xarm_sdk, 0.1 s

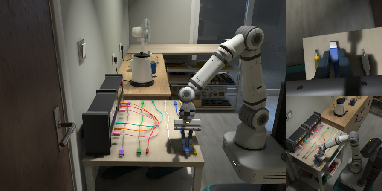R 439 235 30, 4 49 -87, 100 -10 -1, 15. Base. Camera 637 1154 624, -2 -93 -36, -100 2 -1
arm.set_servo_cartesian([438.8, 234.9, 29.9, -179.5, -29.3, 84.1])
arm.set_gripper_position(114)
base.move(0.0, 0.0, 0.0)

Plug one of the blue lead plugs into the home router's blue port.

arm.set_servo_cartesian([448.0, 223.8, 69.7, -179.5, -29.3, 76.1])
arm.set_gripper_position(0)
